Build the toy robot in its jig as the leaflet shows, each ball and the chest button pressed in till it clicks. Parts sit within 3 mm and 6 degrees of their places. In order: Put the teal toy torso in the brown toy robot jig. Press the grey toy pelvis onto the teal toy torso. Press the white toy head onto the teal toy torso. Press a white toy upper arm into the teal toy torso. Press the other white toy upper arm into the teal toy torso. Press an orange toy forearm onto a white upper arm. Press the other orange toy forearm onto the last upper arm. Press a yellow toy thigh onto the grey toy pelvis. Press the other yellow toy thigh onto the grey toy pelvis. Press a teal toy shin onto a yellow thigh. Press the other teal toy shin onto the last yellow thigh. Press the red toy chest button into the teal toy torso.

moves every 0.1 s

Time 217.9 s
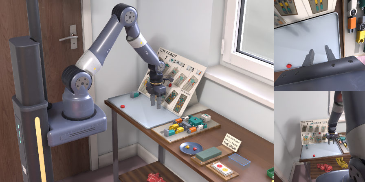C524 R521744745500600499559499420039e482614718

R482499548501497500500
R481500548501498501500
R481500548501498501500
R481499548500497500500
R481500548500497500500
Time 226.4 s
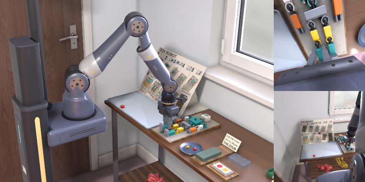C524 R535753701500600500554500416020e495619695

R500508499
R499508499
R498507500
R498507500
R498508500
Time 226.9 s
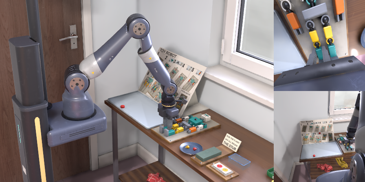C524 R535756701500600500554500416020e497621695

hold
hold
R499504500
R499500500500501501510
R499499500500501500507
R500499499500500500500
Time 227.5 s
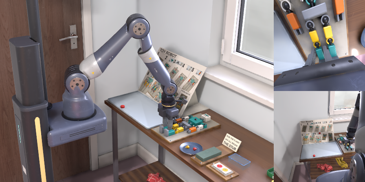C524 R535756701500600500553500415027e497621695

hold
R499498500
R499492500
R499484501
R495477505
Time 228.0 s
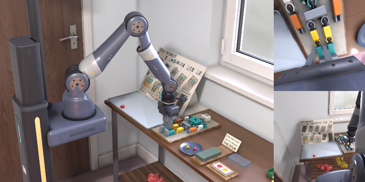C524 R535752701500600500554500416027e495619695

R488476513
R478481525
R470489534500500500515
R467495538
R465498540
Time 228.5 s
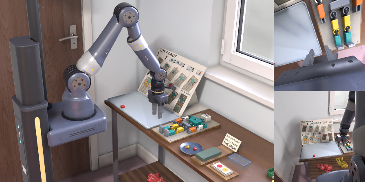C524 R521744718500600499553499416042e484611703

R466500540
R466500540
R466500539
R466500539
R465499540
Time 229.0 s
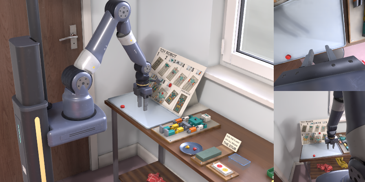C524 R504744738500600499553499416042e474609717

R465499540
R466500539
R467500540
R468501538
R469502537
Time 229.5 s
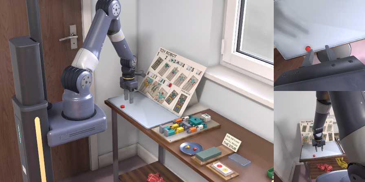C524 R484744762500600500553499416042e463609730

R474505530
R480507523
R487508515
R494507507
R498504502
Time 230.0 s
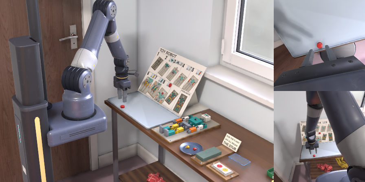C524 R476748772500600500553500416042e458613738

hold
hold
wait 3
R501499498
hold
hold
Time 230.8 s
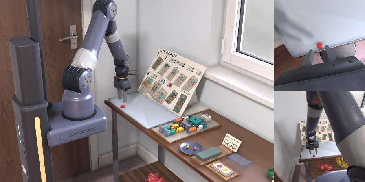C524 R476748771500600500554500416042e458613738

hold
R500504499
R500509499
R501514499
R501516499
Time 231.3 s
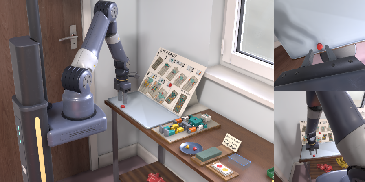C524 R476751771500600500554500416042e459616741

R500515499
R499511499
R500507499
R500504499
hold
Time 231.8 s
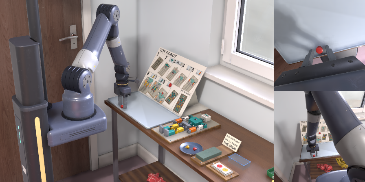C524 R476758771500600500554500416042e461620744

R500500500
R500499500500500500460
R500500499500500500460
R500500499500500500462
hold
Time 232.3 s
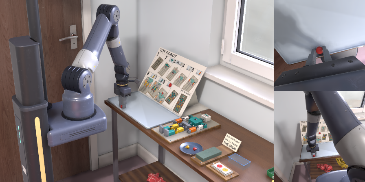C524 R476758771500600500554500416023e461620744

R500499499
hold
hold
hold
R500491499
R501481498
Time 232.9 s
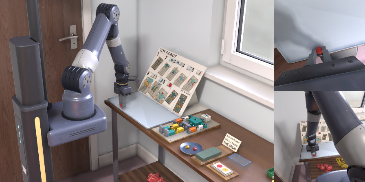C524 R476755771500600500554500416023e461619743

R508473495
R517469490
R530476483
R542486477
R547495474
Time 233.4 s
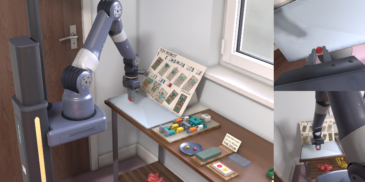C524 R492744763499600500553500415023e464611732

R548498473
R549500473
R549500473
R549500473
R548499473
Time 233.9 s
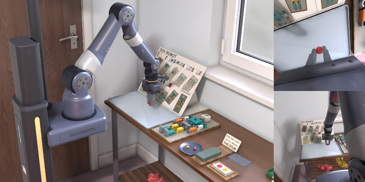C524 R515744750499600500554500416023e478614722

R548499473
R548500474
R549500474
R548500474
R548499473
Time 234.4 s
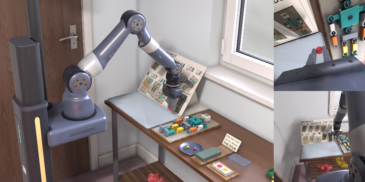C524 R542744735499600500554500416023e491621713

R548499473
R547500474
R545501475
R539502479
R530502483
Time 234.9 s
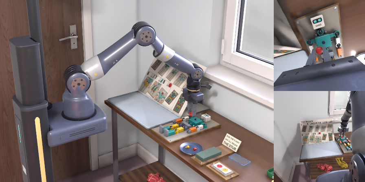C524 R567744722499600500554500416023e503633704

R519503489
R511504493
hold
hold
R500499500
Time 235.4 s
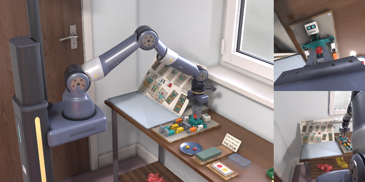C524 R572746718500600500553500416023e506637703

hold
R499500500
R498503501
R498506502501500500500
R499507502
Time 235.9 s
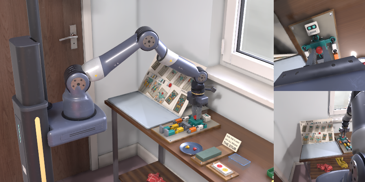C524 R572748719500600500553500415023e506638703

R499507500
R498507500
R498507499
R499507499
R499508499
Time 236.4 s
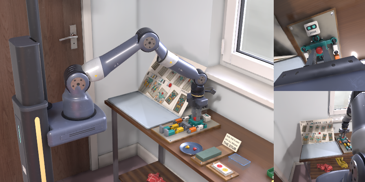C524 R572750719500600500554500416023e507639703

hold
R498507499
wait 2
R499503499
R500500499500500500510
R500499499500500500507
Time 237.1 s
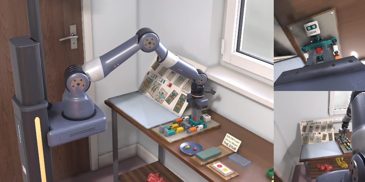C524 R572751719500600500554500416027e507639703

R500499499
hold
R499498500
R499491500
R499482499
R498468498
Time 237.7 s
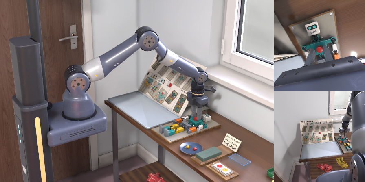C524 R572747719500600500554500416030e506637703

R496456497
R488452493
R480456488500500500540
R470466481500500500540
R465479477500500501540
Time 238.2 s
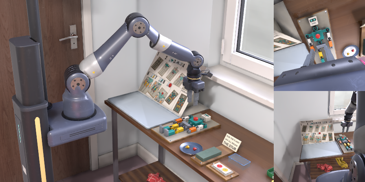C524 R564725714501600500554500416039e494619698

R466490478500501501540
R471497482500500500540
R480500488499500500540
R488499493499500501540
R494499497500500501535
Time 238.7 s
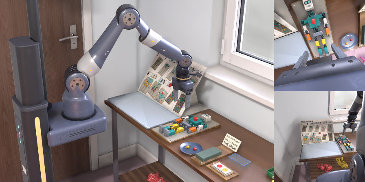C524 R551722706500600500553500415084e486610694

hold
hold
hold
hold
hold
